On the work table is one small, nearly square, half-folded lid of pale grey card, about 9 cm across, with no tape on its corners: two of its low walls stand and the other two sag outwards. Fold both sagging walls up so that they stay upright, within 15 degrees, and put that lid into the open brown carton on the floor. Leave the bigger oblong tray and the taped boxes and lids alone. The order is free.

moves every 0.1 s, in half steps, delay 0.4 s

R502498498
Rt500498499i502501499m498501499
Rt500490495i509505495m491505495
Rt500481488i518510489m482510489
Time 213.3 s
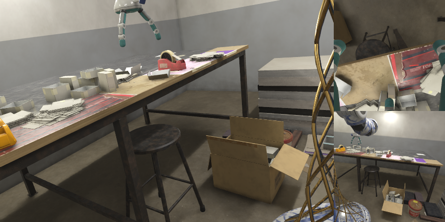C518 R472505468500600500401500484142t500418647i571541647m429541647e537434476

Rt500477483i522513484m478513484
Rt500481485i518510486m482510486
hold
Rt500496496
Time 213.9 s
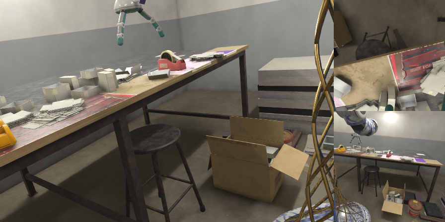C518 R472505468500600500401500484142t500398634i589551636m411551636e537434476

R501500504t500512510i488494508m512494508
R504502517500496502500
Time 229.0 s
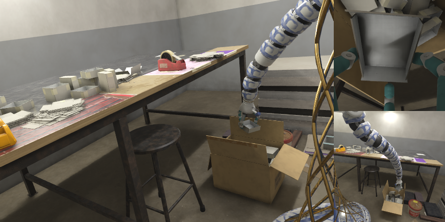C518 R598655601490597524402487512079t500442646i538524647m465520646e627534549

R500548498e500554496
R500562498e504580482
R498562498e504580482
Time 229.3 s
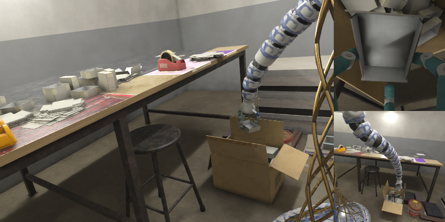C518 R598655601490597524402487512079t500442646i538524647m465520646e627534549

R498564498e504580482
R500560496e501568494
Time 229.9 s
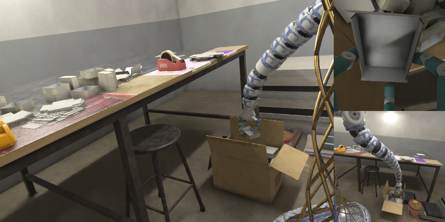C518 R598668601490597524402487512079t500442646i538524647m465520646e628551547

R500556498e500562496
R500554498e500558498
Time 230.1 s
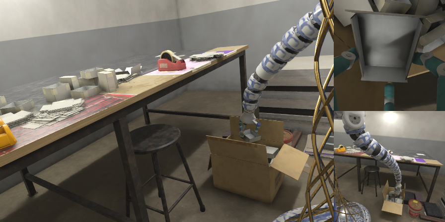C518 R598672601490597524402487512079t500442646i538524647m465520646e628553547

R500554498e500558498
R500552500e500554502
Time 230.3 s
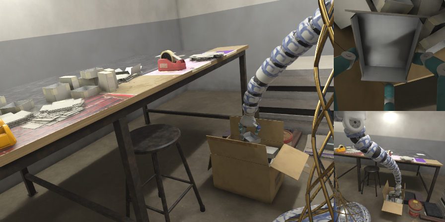C518 R598677601490597524402487512079t500442646i538524647m465520646e627560547

R500546500e499540512
R500534500e496524518
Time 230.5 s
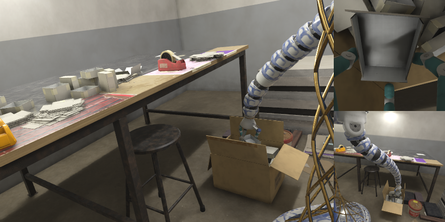C518 R598682601490597524402487512079t500442646i538524647m465520646e627564547

R500518498e498510514
hold
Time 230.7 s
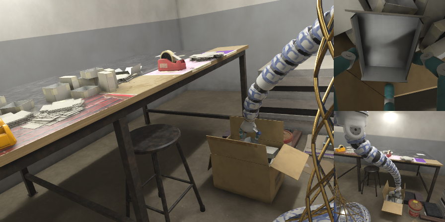C518 R598686601490597524402487512079t500442646i538524647m465520646e627568547

hold
hold
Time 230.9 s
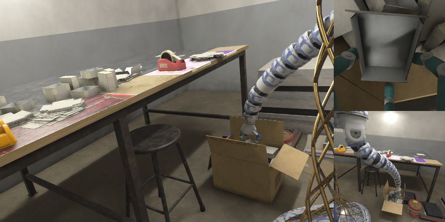C518 R598689601490597524402487512079t500442646i538524647m465520646e627570548

Ri498495500
Rt500502500i499497500
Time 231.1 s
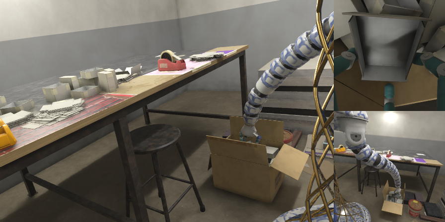C518 R598691601490597524402487512079t500442646i537524647m465520646e627570550

Rt500499500i501500500
Rt500497500i502501500m498501500
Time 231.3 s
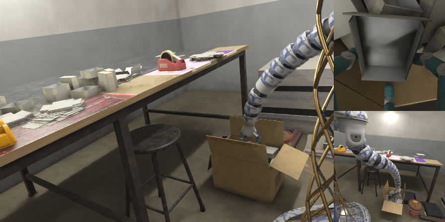C518 R598691601490597524402487512079t500442646i537524647m465520646e627570550

Rt500495500i504502500m496502500
R498500500t500489500i516507500m483510500
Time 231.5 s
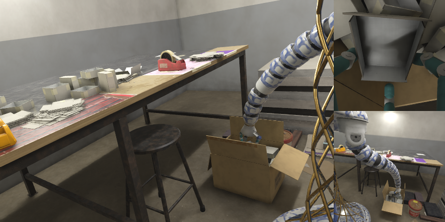C518 R598691601490597524401487512079t500442646i537524647m465520646e627570550

Rt500484500i526512499m476514500
Rt500488500i519509499
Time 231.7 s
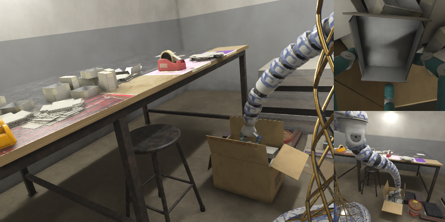C518 R598692601490597524401487512080t500441646i538525647m465520646e627570550

Rt500496500i510504499
Rt500505500i501500500
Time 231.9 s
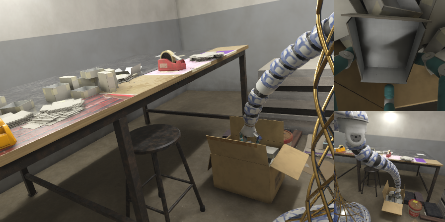C518 R598692601490597524402487512090t500436646i542527647m461522647e627571550

hold
Rt500504500
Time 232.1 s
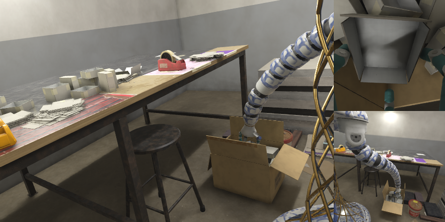C518 R598692601490597524402487512116t500427646i556533647m448530647e627571550

Rt500502500
hold
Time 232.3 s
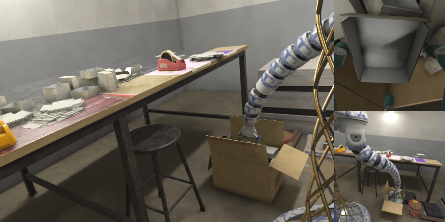C518 R598692601490597524402487512123t500430646i560535647m440534647e627571550

R500496500
R500492500
R500484500
R500472500
R500458498
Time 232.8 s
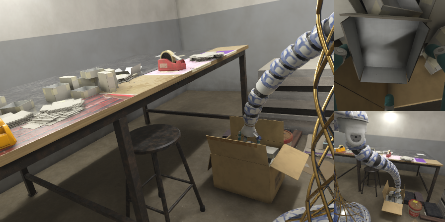C518 R598692601490597524402487512122t500431646i560535647m440534647e627571550

R498436500
R496416503e491402539
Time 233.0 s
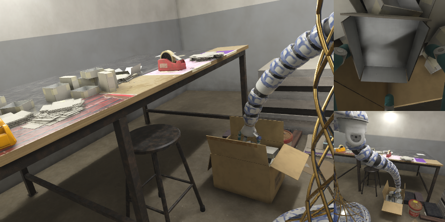C518 R598691601490597524402487512122t500431646i560535647m440534647e627570550

R495396511e506392531
R494388513e509394527
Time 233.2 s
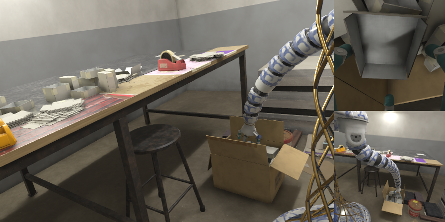C518 R598688602490597524402487512122t500431646i560535647m440534647e626565553

R496380518
R494370519
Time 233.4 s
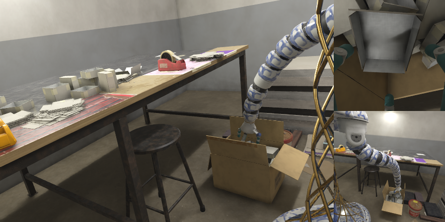C518 R598683602490596524402487512122t500431646i560535647m440534647e624557557

R493364523
R493370521
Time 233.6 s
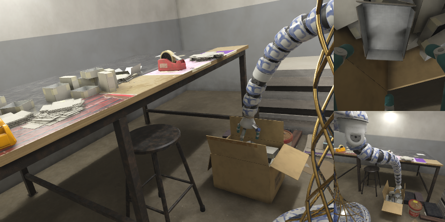C518 R597674603490596524402487512122t500431646i560535647m440534647e624548559

R494386519
R494412517e519438492
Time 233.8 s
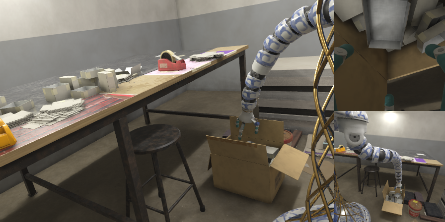C518 R596667604490596525402487512122t500431646i560535647m440534647e624543560

R495442507e521466491
R496466503e519486492
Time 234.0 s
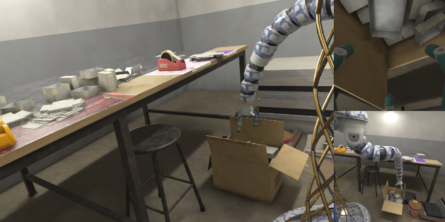C518 R596654606490596524402487512122t500431646i560535647m440534647e623528562

hold
hold
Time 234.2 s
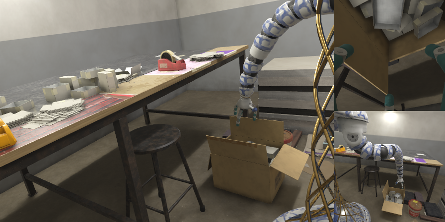C518 R596647607490596525402487512122t500431646i560535647m440534647e623524561

hold
hold
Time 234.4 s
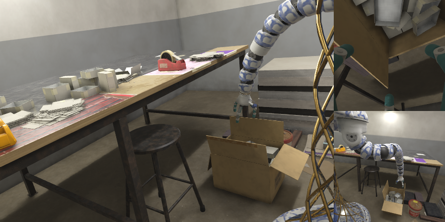C518 R595643608490597524402487512122t500431646i560535647m440534647e625520560

hold
hold
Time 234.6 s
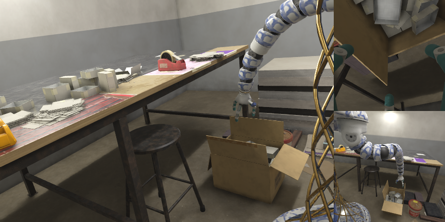C518 R595642608490597524402487512122t500431646i560535647m440534647e625519560

hold
hold
